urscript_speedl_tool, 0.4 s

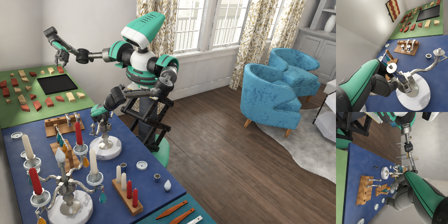R -617 572 1382, -10 77 -63, 98 -2 -18, 14, tips 15 26 124, 15 67 126, 6 43 74, -10 41 66, -21 39 59. L -269 684 969, 2 99 17, 99 0 -15, 3, tips 15 -34 124, 16 -58 125, 7 -45 63, -10 -43 55, -22 -42 51. Base. Camera 891, 5 52 85, 100 -9 0

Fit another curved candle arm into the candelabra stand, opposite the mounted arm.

speedl(in_tool([0.000, 0.000, 0.000, 0.00, 0.00, 0.00]), a=5) # right
rq_move(219) # right
set_thumb([0.000, 0.000, 0.000]) # right
set_index([0.000, 0.000, 0.000]) # right
set_middle([0.000, 0.000, 0.000]) # right
set_ring([0.000, 0.000, 0.000]) # right
set_little([0.000, 0.000, 0.000]) # right
speedl(in_tool([-0.004, 0.000, 0.022, 0.00, 0.00, -0.01]), a=5) # left
rq_move(255) # left
set_thumb([0.002, -0.002, -0.001]) # left
set_index([0.000, 0.000, 0.000]) # left
set_middle([0.000, 0.000, 0.000]) # left
set_ring([0.000, 0.000, 0.000]) # left
set_little([0.000, 0.000, 0.000]) # left
set_base([0.000, 0.000, 0.000])
